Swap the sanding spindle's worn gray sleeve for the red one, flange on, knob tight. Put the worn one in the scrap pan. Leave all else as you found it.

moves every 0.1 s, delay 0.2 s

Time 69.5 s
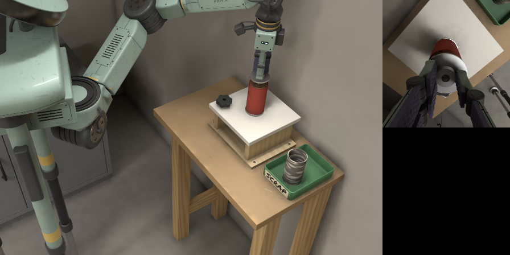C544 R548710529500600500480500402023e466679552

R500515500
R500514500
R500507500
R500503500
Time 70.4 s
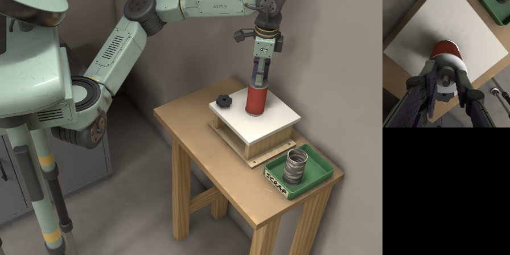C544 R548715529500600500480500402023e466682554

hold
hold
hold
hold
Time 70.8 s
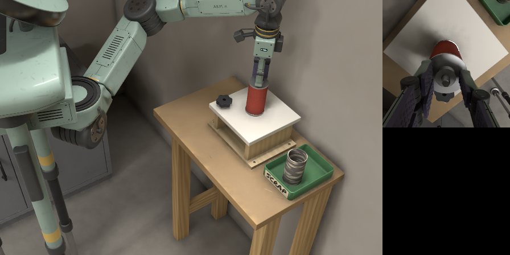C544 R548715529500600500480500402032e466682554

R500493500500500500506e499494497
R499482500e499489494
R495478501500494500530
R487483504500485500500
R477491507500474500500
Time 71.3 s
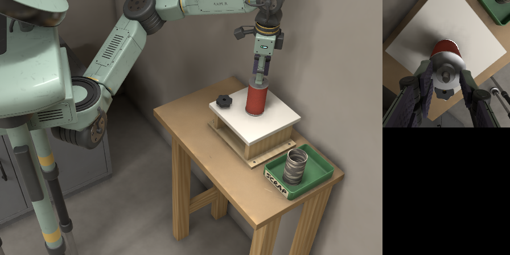C544 R547709529500600500484500401044e465678552

R468496509500463500500e465487509
R465501510500458500500e463494512
R465504510500457500500e465500512
R471513509499456501500e469503511
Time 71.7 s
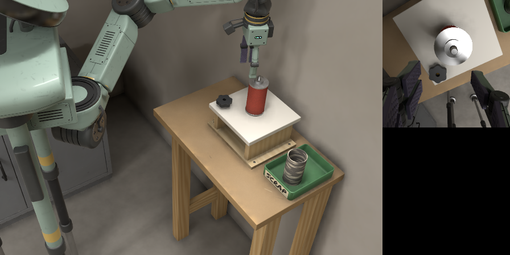C544 R536707532500600500526500404062e452674556

R479525506499455501500e477511512
R488537503500458501500e485514511
R496544501500462501500e492518511
R499540500500468500500e498521510
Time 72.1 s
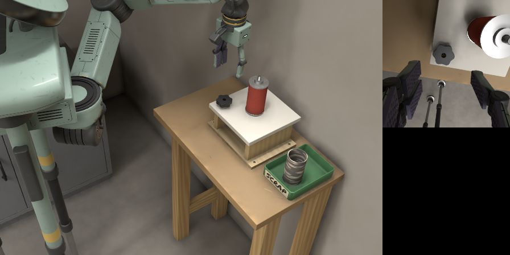C544 R525717535500600500584500446062e441678560

R500529500500478500500
R500517500500487500500
hold
R500501500
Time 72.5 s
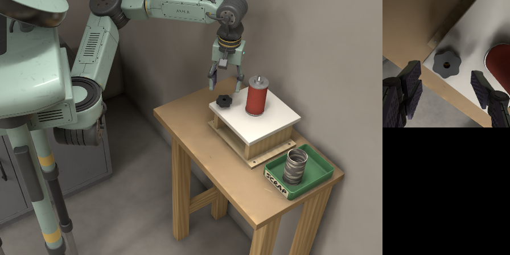C544 R524730535500600500598500479062e440684563

hold
hold
R500510499
R501519499
R501523499
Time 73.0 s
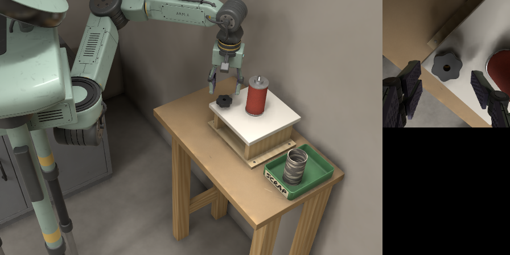C544 R524732535500600500598500480062e440685564

R500520500
R500515500
R500509500500500500475
R500505500
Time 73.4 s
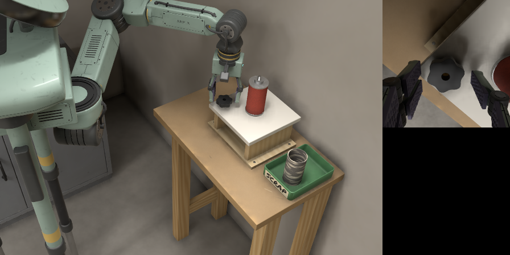C544 R525740535500600500598500480062e440689565

R500502500
hold
hold
hold
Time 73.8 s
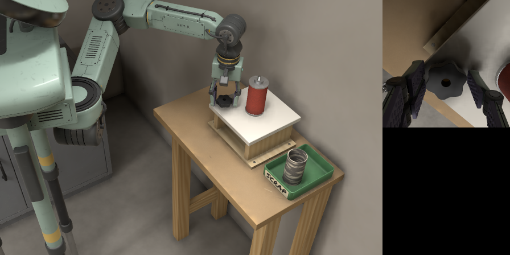C544 R525742535500600500598500480046e440690565

hold
hold
R500489500e499492498
R500475500500499500500e499486495
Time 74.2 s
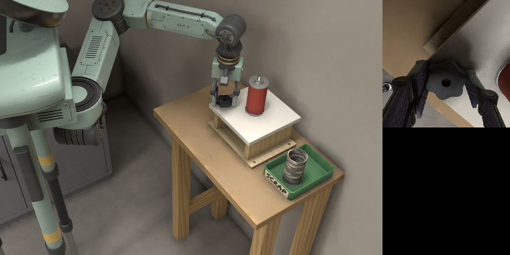C544 R525742535500600500598500480045e440690565

R500461500500493500500e499480492
R500452500500487500500e500475489
R500445500500480500500e504479490
R501446499500475500500e507482490
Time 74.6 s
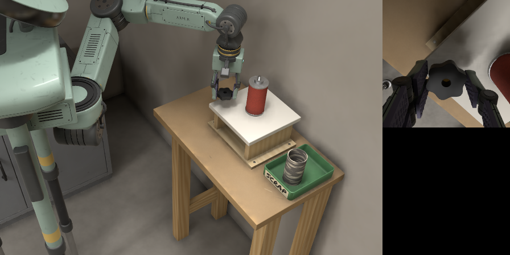C544 R525727535500600500600500490045e440681562

R507454498500473500500
R515467496500475501500e520486487
R529482493500474501500e533495488
R540493490501473500500e539495484
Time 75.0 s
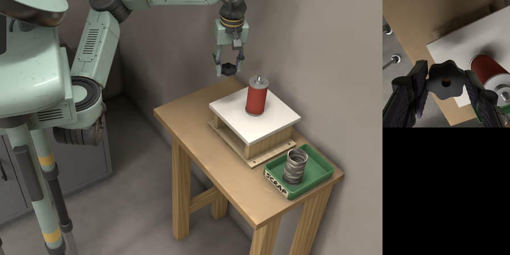C544 R527708534500600500597500524045e445674557

R542499489501475500500e537494481
R536502490501479499500e530496483
R524507494501487499500e518500490
R513511497500493499500e508503497
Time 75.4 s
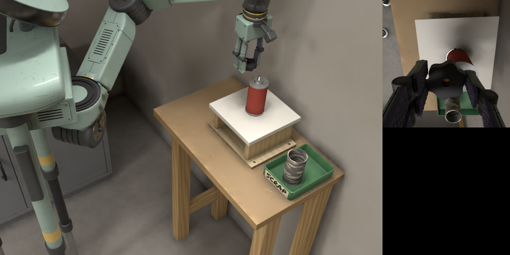C544 R543705530499600500581501558045e461672550

R505509499
hold
hold
hold
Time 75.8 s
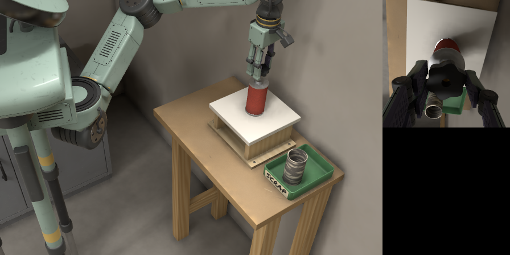C544 R548708529500600500575500566045e464673549

R499501501
R499503501
R500504500
R500505500
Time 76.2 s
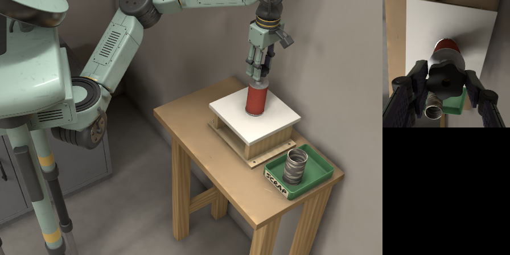C544 R548708529500600500576500566045e463673549

R500506500
R500506500
hold
hold
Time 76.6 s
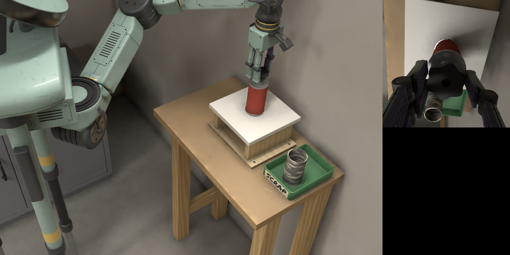C544 R548711529500600500576500566045e463674550

R500501500500508500500
R500501500500518500500
R500501500500528500500e502507503
R500501500500537500500
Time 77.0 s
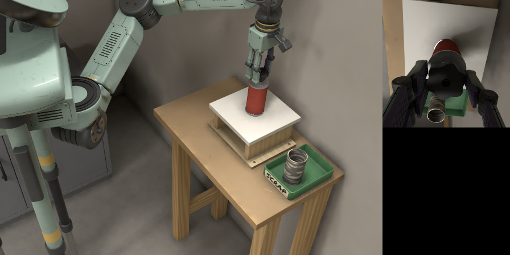C544 R548711529500600500583500556045e464675551

R500501500500546500500e504511505
R500501500500552500500
R499501500500557500500e504514505
R499501500500557500500
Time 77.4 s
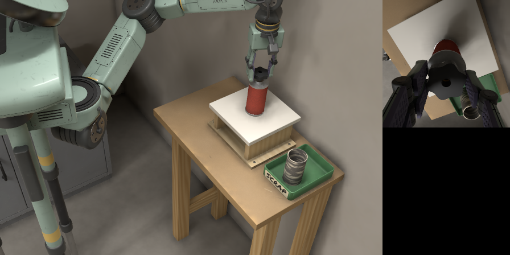C544 R548711529500600500598500482045e466680552

R499501500500556500500e505513503
R499501500500556500500
R499501500500555500500e500502501
R499501500499555500500e498498501
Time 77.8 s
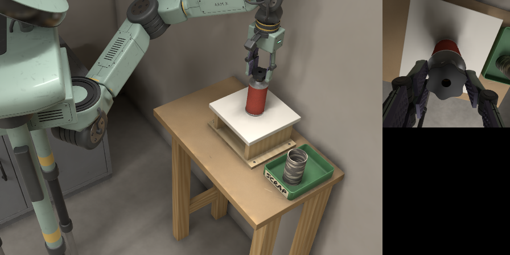C544 R548711529500600500559500420045e469686554

R499501500500557500500e500502501
R499501501500557500500e498498500
R499501501499556500500e499500501
R499501501500556500500e502502501
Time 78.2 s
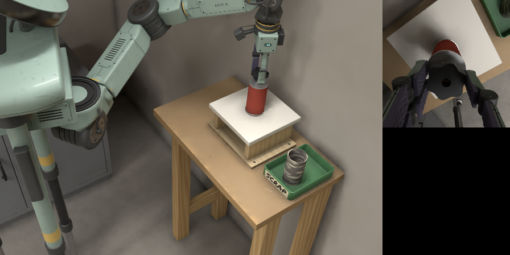C544 R548711529501600500470500405045e468685553

R499501501500556500500e500498500
R499501501500556501500e500501500
R499501501500557500500e499499500
R499501501500557500500e499499500
